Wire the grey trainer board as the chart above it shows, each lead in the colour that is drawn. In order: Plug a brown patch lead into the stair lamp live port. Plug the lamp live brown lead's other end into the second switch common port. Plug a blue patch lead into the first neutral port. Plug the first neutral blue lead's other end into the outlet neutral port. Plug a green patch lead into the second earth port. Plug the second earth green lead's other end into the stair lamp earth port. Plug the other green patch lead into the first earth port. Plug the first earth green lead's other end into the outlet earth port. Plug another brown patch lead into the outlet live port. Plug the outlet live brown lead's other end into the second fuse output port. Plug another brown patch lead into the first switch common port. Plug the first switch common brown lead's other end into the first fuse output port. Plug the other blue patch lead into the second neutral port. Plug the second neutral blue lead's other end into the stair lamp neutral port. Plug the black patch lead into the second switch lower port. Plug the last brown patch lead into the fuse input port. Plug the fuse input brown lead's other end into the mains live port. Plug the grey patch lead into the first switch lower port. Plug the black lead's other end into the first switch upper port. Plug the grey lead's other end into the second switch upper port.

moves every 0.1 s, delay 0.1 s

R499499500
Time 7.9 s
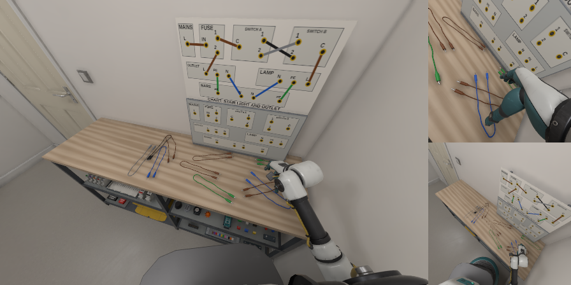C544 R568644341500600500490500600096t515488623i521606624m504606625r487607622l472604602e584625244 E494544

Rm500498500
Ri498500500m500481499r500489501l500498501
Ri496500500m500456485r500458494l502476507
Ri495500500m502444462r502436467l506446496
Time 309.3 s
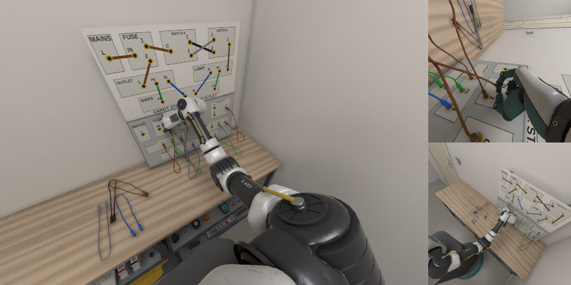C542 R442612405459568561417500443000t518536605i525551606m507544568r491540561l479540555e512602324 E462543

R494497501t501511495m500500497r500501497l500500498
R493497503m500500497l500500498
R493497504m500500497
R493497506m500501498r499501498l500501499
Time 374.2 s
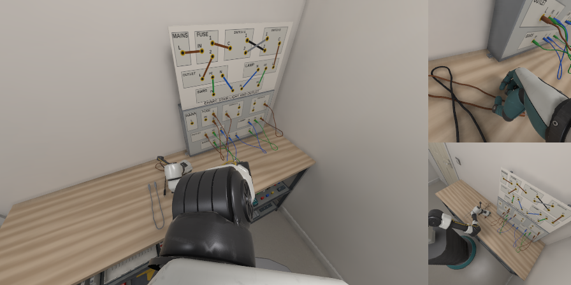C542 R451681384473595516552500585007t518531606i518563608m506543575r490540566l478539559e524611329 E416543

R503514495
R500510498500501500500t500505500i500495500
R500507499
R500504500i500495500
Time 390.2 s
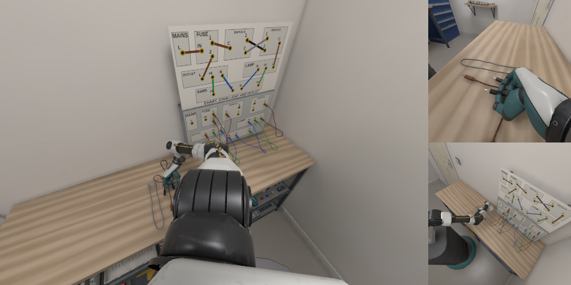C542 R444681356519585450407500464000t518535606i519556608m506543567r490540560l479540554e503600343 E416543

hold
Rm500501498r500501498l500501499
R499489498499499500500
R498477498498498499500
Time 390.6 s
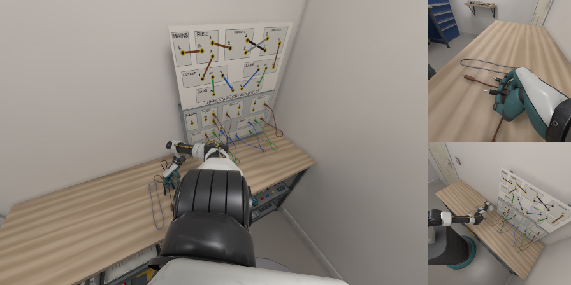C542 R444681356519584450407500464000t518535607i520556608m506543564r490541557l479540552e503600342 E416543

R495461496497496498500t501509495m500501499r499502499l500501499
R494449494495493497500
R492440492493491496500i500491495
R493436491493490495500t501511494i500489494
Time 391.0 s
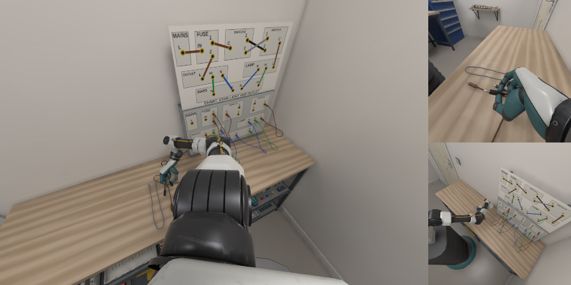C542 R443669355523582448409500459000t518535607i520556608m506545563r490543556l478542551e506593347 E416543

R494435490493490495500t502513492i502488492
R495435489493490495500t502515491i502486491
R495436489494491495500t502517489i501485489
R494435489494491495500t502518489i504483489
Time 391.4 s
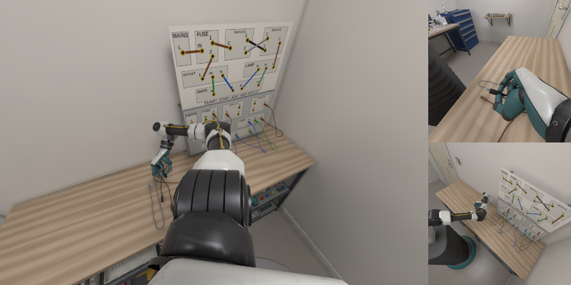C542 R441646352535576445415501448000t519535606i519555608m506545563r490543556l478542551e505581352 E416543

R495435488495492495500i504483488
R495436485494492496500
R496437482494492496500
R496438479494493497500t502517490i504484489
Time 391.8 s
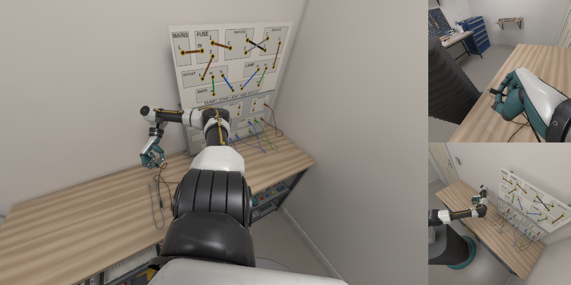C542 R439622348546569444421503438000t519535606i519555608m506545563r490543556l478542551e503570356 E416543

R496439478495493497500t502518489i504483488
R497438477495493497500
R498438476495494498500t501518489
R499438476495495498500
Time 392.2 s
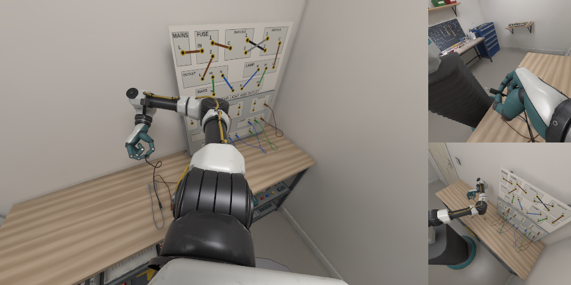C542 R438599341554564445428501431000t519536606i519555608m506545563r490543556l478542551e501562357 E416543

R500441477495496499500
R500445478495496499500
R501451480496497500500
R502459482497498500500
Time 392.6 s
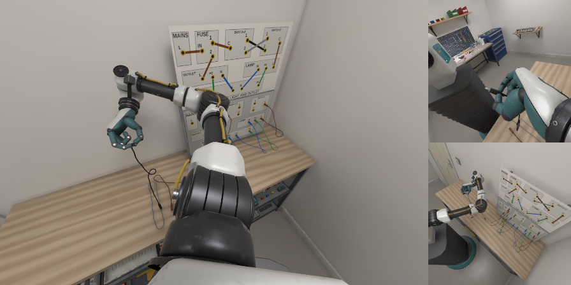C542 R438576333558560445432498426000t519536606i519556608m506545563r490543556l478542551e500558358 E416543

R502472488498499500500
hold
Rt501517490
Rt500513494i503486491
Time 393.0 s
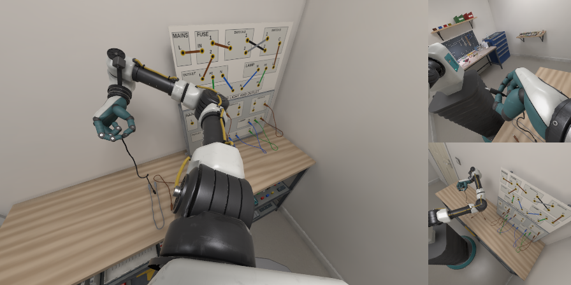C542 R438565328559559445434496425000t519536606i519556608m506545563r490543556l478542551e499557358 E416543

Rt500508496i502490494m500500499r500501499
Ri502491494
Rt500508496
hold
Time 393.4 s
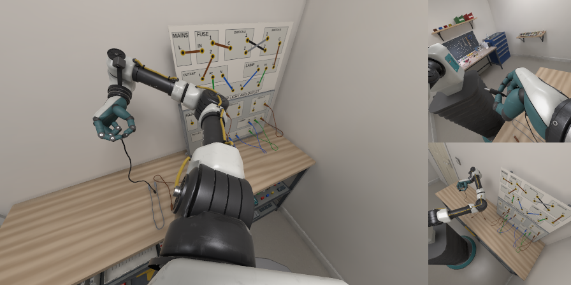C542 R438565328559558444434496425000t519535606i519556608m506545562r490544555l478542551e499557358 E416543

R499499498
hold
hold
Rm500500501r500499501
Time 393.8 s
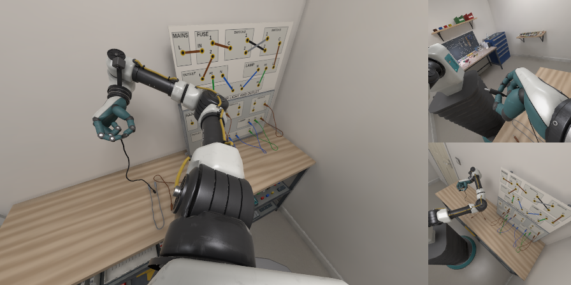C542 R438565328559558444434496425000t519535606i519555608m506545562r490544555l478542551e499558358 E416543

hold
hold
hold
hold
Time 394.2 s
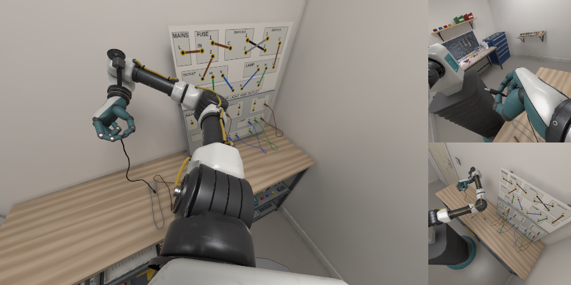C542 R438565328559558444434496425000t519535606i519555608m506545563r490543556l478542551e499558358 E416543

hold
hold
hold
B496498496
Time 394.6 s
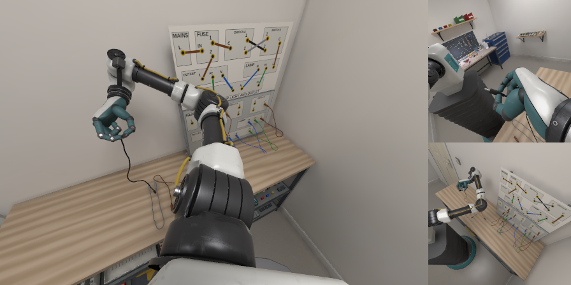C542 R438565328559558444434496425000t519535606i519555608m506545563r490543556l478542551e499558358 E416543

B489495488
B480492479
B472489470
B464486463
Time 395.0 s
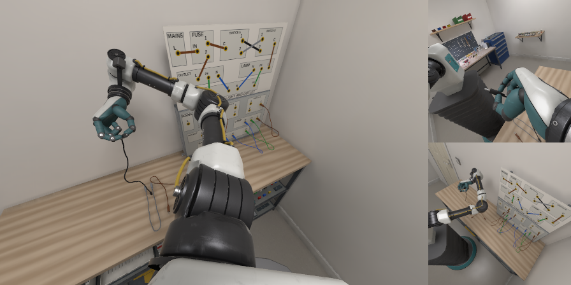C542 R439565328560558445434496425000t519535606i519555608m506545563r490543556l478542551e502558358 E416543

B459484457
B456483454
B456483453
B456484454
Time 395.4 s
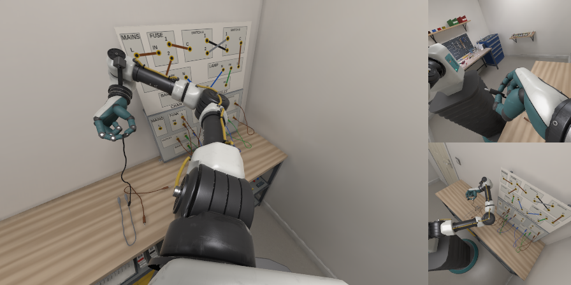C542 R438565328559558444434496425000t519535606i519555608m506545563r490543556l478542551e499557358 E416543

B460485458
B465486463
B472489469
B479492477
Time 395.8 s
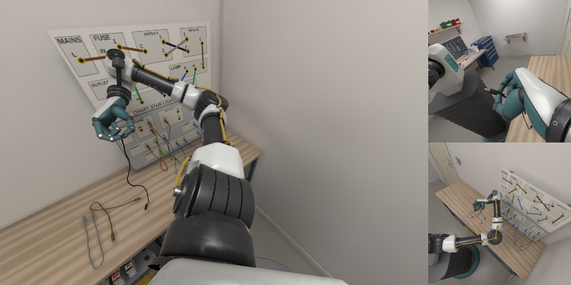C542 R438565327559558444434495425000t519535606i519555608m506545563r490543556l478542551e498558357 E416543

B488495486
B495497494
B499495495
R497499499 B498489490
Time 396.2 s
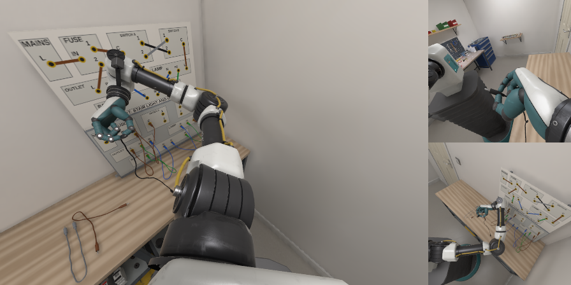C542 R437565327559558444434495425000t519535606i519555608m506545563r490543556l478542551e497559357 E416543

B496482482
B493476475
B492471470
B490466465
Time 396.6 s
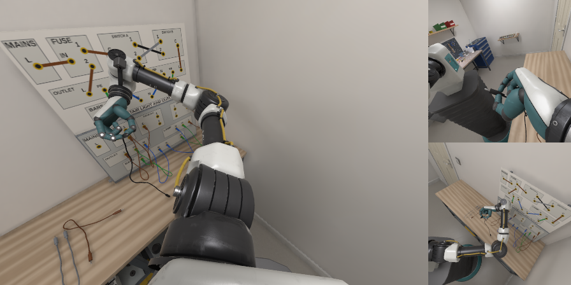C542 R439565329560558444434496425000t519535606i519555608m506545563r490543556l478542551e501558359 E416543

B489463463
Rt500507497 B489461460
B489462460
B490463461
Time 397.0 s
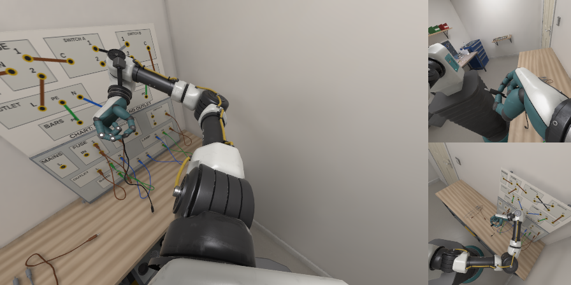C542 R438565328559558444434496425000t519535606i519555608m506545563r490543556l478542551e499558358 E416543

B490464464
B491467466
B492471470
B494477476
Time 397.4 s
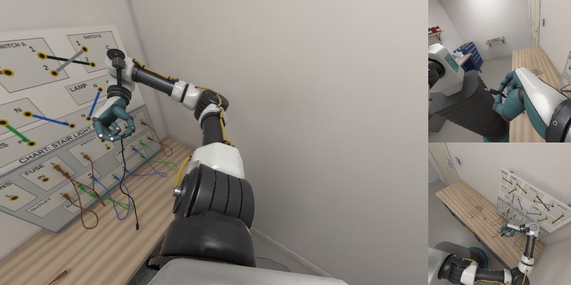C542 R438565327559558444434496425000t519535606i519555608m506545563r490543556l478542551e499558357 E416543

B495482482
B497489489
hold
hold
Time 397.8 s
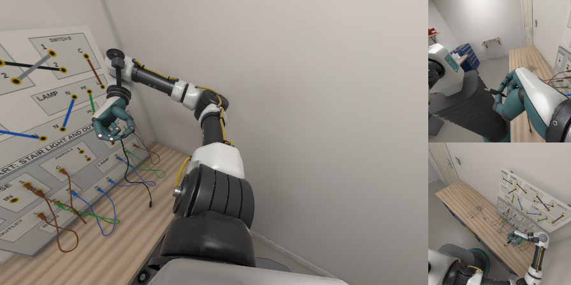C542 R438565327559558444434496425000t519535606i519555608m506545563r490543556l478542551e499558357 E416543

B500500500
E504500
E523501
E554501
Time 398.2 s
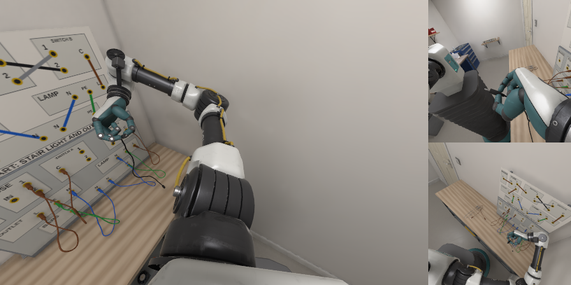C542 R438565328559558444434496425000t519535606i519555608m506545563r490543556l478542551e500558359 E416543

E589501
E616500
E626500
E619500
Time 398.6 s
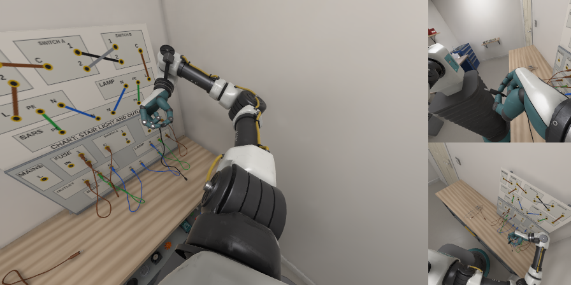C542 R469565342541558429415496447000t519535606i519555608m506545563r490543556l478542551e536558353 E433543

E594501
E558501
hold
hold
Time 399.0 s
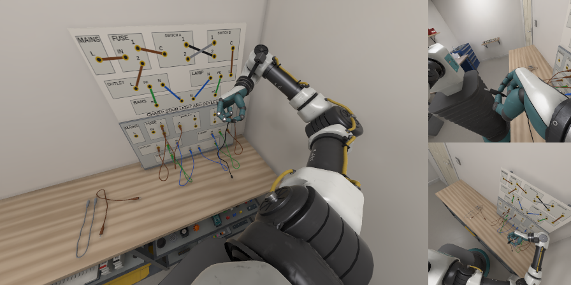C542 R519565346507558419401496488000t519535606i519555608m506545563r490543556l478542551e585558327 E458543

hold
hold
hold
hold
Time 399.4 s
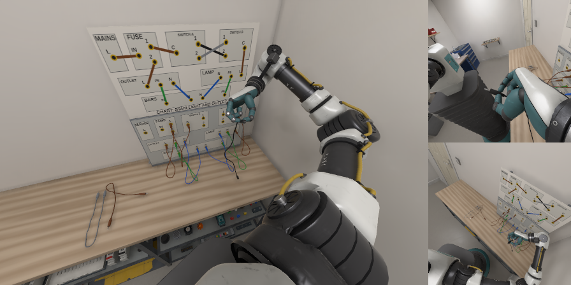C543 R523565345504558419400496492000t519535606i519555608m506545563r490543556l478542551e588558324 E460543

R492498497500503495500
R483497494501507490500
R472495490502512484500
R466494487503516481500
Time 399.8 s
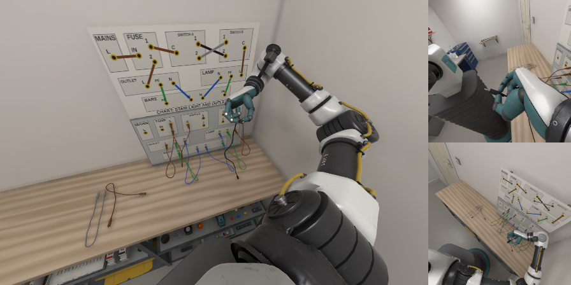C543 R521565344504558419400501496000t519535606i519555608m506545563r490543556l478542551e587558325 E460543

R463494486503519480500
R463494486503521480500t500509496i502490492
R465495487503523481500t500511495i503488491
R467496488504525482500t499508497i501491494
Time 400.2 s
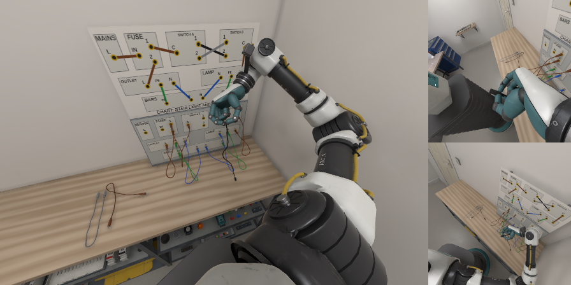C543 R508563340501560420405526518000t519535606i520555608m506545563r490543556l478542551e586560326 E460543

R471497490504526484500t500508497
R475497492505527486500
R480497497505527488500
R484497501506528490500
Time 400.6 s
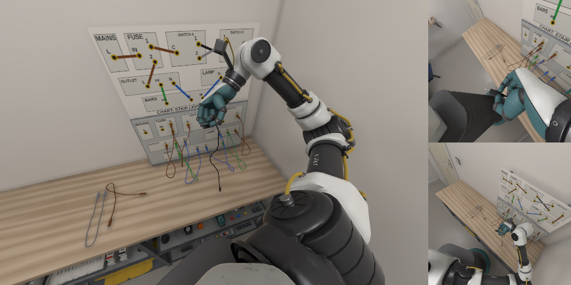C543 R497563336489566425424543549001t518535607i519555608m506545563r490543556l478542551e581564329 E460543

R487499508506528491500
R490503514507529492500
R493511523506528493500t500509496i502490493
R496519530506529493500t500508496i502491494
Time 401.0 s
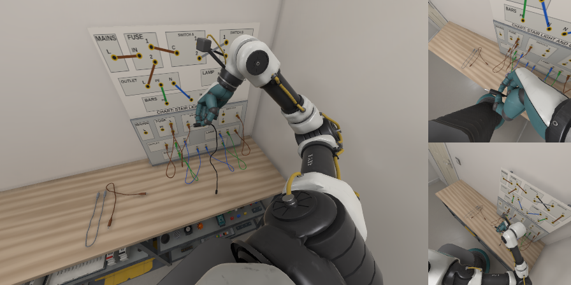C542 R491564339473573438452546575001t518535607i519555608m506545563r490543556l478542551e577568331 E460543

R500529537505528493500
R503534543504528493500t501510495i501489492
R505534548503528495500t501512494i502488491
R506531552503529498500t501514493i503486490
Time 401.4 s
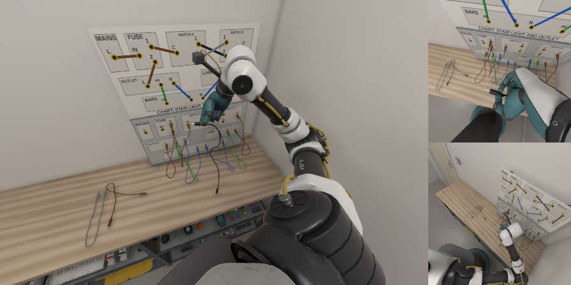C543 R491574354459580456487543589000t518535607i519555608m506545563r490543556l478542551e572578331 E460543

R507528554503530501500t501516492i503485489
R510527554504530502500t502517490i504483487
R513528553504530502500t502518490
R516529551505529502500i504482486
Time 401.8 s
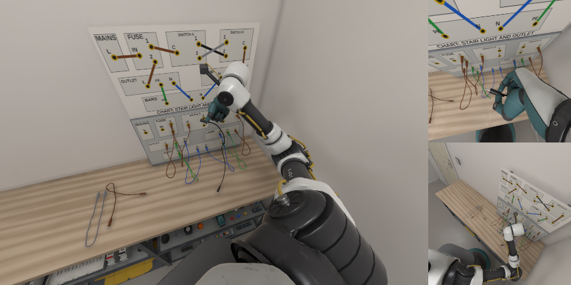C543 R494585375446581477522540589000t518535607i519555608m506545563r490543556l478542551e564590329 E460543

R519532549505530501500
R522534546506529499500
R524536542506529497500
R526539538506528495500
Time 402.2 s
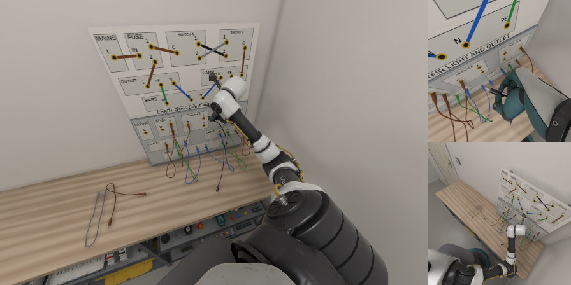C543 R500597394440580503553536577000t519535606i519555608m506545563r490543556l478542551e558600326 E460543

R528542533506528492500
R530543528506527489500
R528543523507525486500
R525540520506524484500
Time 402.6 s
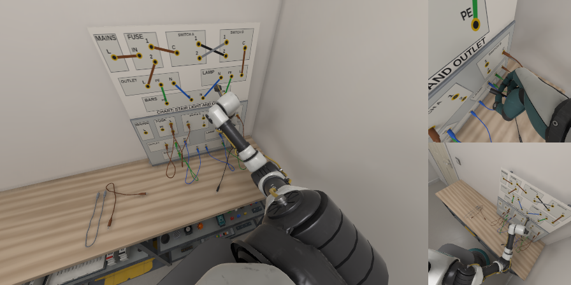C543 R511612409453584529580526555000t519535606i519555608m506545563r490543556l478542551e548609321 E460543

R516531519505520485500
R508521519504516487500
R500510517503511490500
R497504513502507493500
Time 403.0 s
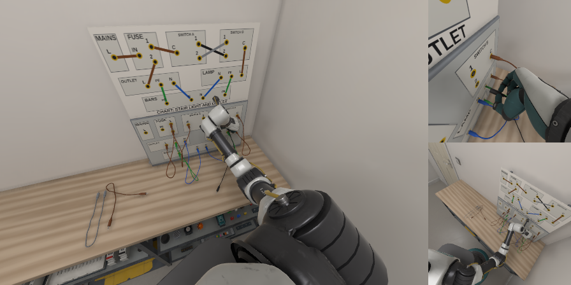C543 R520625417479587544594507532000t519535606i519555608m506545563r490543556l478542551e535613319 E460543

R497500507t501516491i504484488
Rt500511494i503487491m500500499r500501499
Rt500507497i502491494
hold
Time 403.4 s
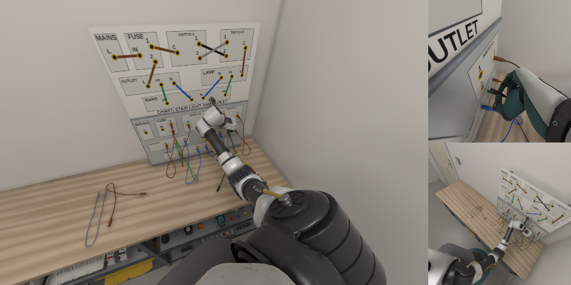C543 R519626421487588546596501526000t519535606i519555608m506545563r490543556l478542551e528611321 E460543

hold
R499498499500500499500m500500501
hold
R499496499499499499500
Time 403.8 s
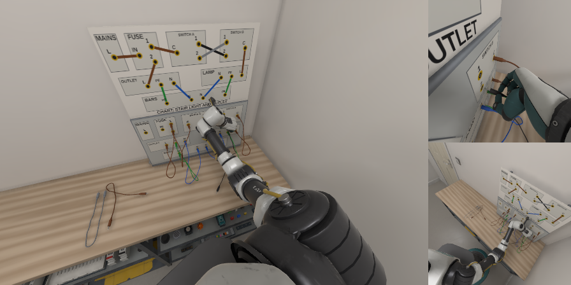C543 R519626421487588546596500526000t519535607i519555608m506545562r490544555l478542551e528611321 E460543

R500495500498497499500
R500495501
R499497502
R498498502
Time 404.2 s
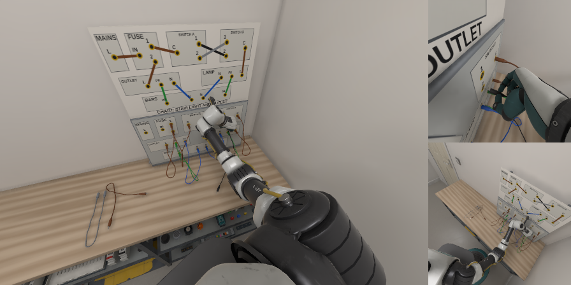C543 R519626422487589544596499529000t519535607i519555608m506545563r490544555l478542551e528610322 E460543

R497497503
R498495503
R499494503
R499494502
